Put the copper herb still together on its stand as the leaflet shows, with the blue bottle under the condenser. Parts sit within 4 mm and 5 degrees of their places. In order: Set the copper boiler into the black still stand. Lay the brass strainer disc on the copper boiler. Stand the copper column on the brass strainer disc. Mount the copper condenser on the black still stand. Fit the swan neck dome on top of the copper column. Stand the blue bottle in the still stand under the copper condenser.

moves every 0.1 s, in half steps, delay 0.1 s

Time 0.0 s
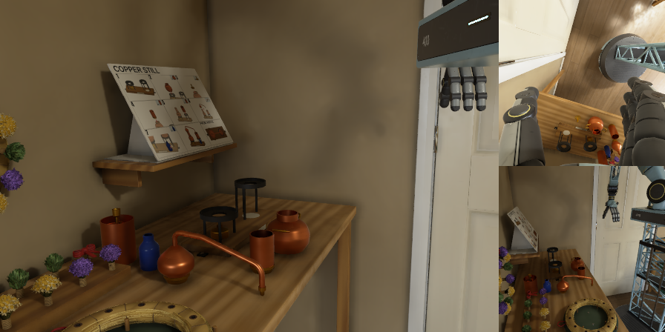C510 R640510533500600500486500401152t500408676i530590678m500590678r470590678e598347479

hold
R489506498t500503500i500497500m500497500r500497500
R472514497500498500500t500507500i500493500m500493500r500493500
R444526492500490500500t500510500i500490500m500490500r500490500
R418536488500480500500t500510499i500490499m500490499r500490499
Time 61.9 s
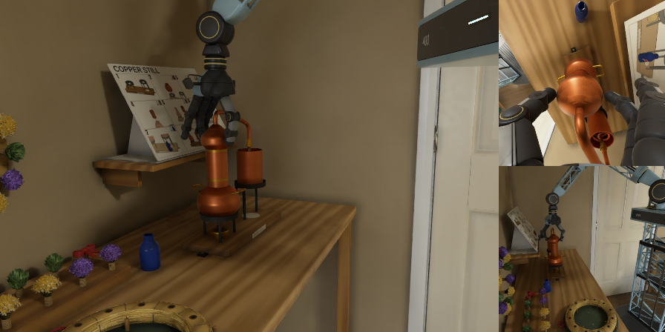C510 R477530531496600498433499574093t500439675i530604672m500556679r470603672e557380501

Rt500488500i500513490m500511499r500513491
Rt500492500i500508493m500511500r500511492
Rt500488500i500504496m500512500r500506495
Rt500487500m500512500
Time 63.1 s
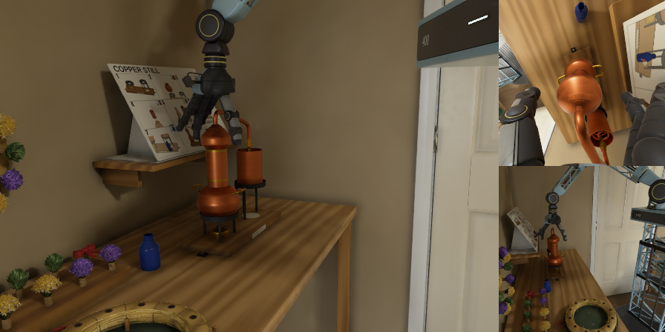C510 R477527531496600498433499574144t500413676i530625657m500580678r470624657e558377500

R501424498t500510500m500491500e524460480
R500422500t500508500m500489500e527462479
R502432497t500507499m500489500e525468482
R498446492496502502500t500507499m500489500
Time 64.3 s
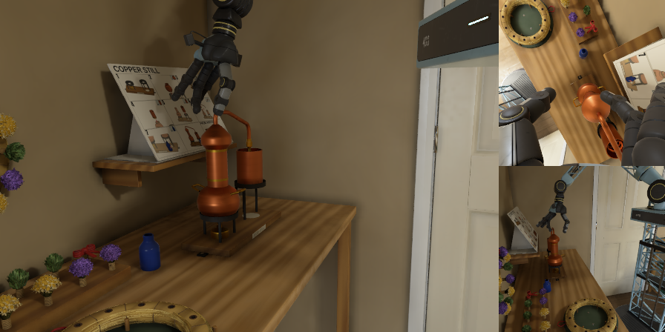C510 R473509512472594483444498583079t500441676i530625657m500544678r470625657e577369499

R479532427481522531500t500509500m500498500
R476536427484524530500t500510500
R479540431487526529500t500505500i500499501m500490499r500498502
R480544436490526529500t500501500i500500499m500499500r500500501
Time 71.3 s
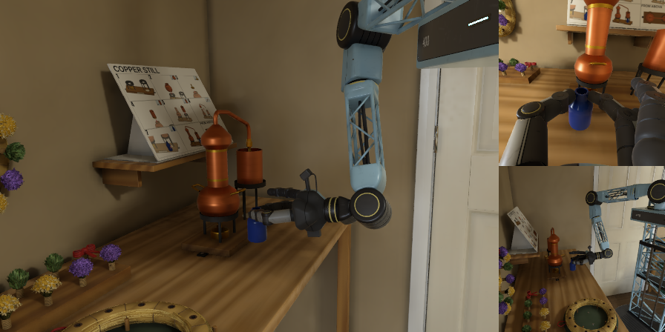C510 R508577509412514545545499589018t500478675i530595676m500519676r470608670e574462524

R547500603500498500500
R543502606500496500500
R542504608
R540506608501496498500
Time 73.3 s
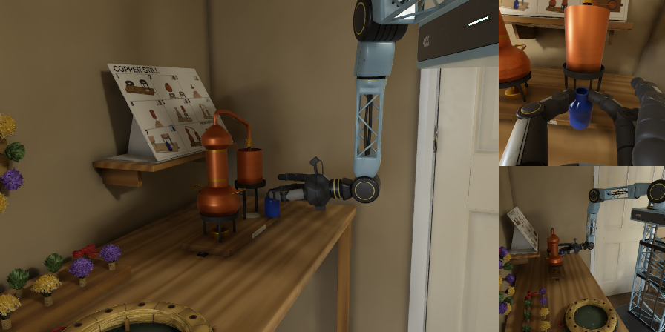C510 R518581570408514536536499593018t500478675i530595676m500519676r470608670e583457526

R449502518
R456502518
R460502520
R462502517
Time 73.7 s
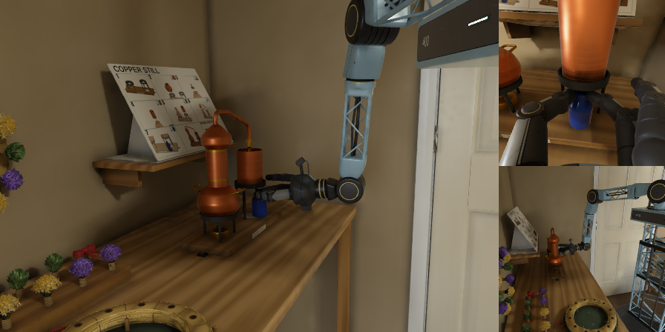C510 R509581574408513536536499593018t500478675i530595676m500519676r470608670e579458525

R467504515
R478506510
R490504505
hold
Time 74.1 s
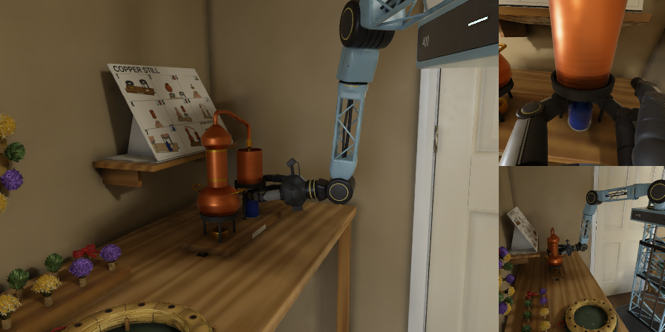C510 R503582577408513536536499593018t500478675i530595676m500519676r470608670e576460524

R498500499
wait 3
Rt500512496m500481493
R500498500t500499500m500499500
Rm500501500
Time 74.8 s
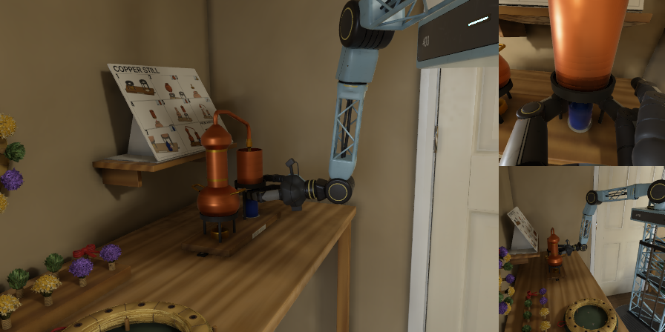C510 R503582577408514536537499593019t500477675i530595676m500520677r470608670e575461524

R500498500
Rt500500499m500500499
Rt500499499m500500499
Rt500496500m500502500
Rm500503500
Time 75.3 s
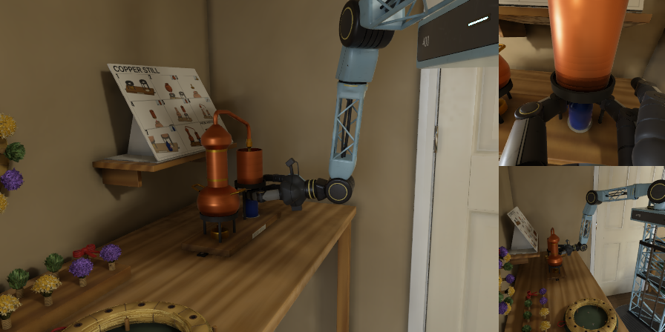C510 R503582577408514536537499593024t500475674i530595676m500523677r470608670e575460524

Rm500502500
Rt500499500i500502499m500502500r500501499
hold
Rm500502500
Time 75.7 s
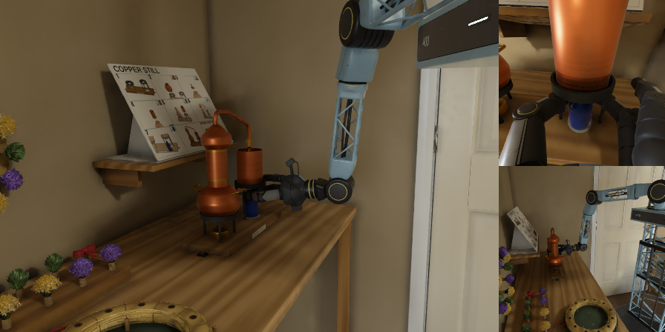C510 R503582577408514537537499593028t500472675i530596676m500524677r470608670e575460524

R503500499t500499500i500504498m500504500r500503498
R519498493t500494501i500514492m500510501r500509494
R540498484t500490501i500517490m500515502r500512491
R564496476t500487501i500516490m500514501r500510492
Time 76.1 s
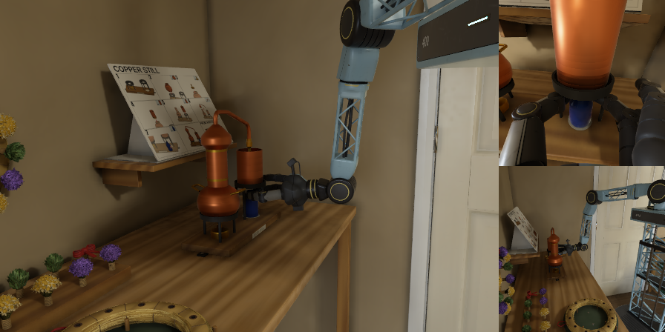C510 R505582576408514537537499593037t500470675i530604671m500530677r470614666e576460524

R580494469t500487501i500512492m500511501r500508493
R592492464t500488500i500509493m500508500
R596490462i500508494r500505496
R581490470i500506495m500503500
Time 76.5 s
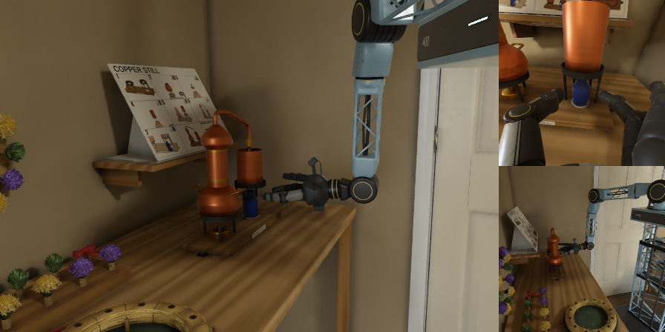C510 R522581569408514537537499593064t500456676i530620661m500543678r470621661e584457526

R557492479
R528496489
hold
hold
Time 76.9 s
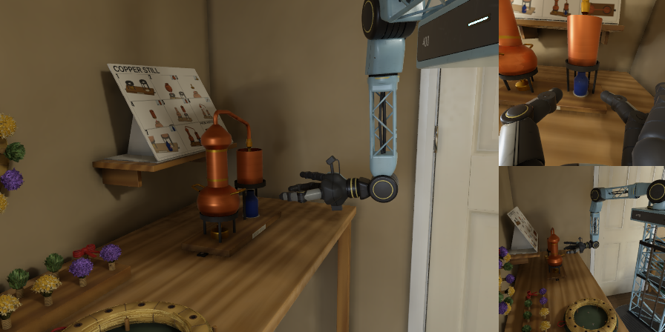C510 R532579565408514537537499593069t500452676i530624657m500545678r470625657e590455526

hold
hold
hold
hold
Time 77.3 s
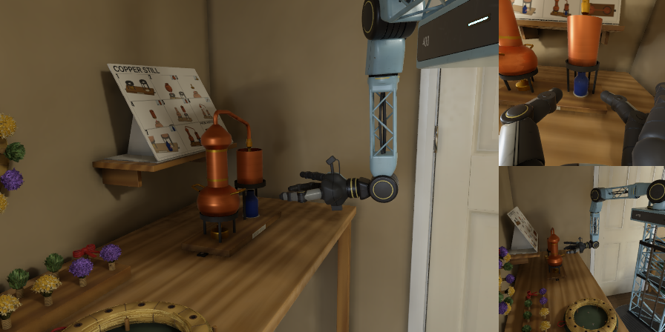C510 R532579566408514536537499593069t500452676i530624657m500545678r470625657e590455526

hold
hold
hold
hold
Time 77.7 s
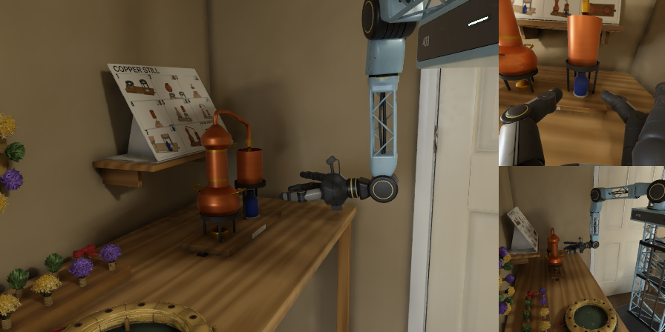C510 R532579566408514536537499593069t500452676i530624657m500545678r470625657e590455526

done
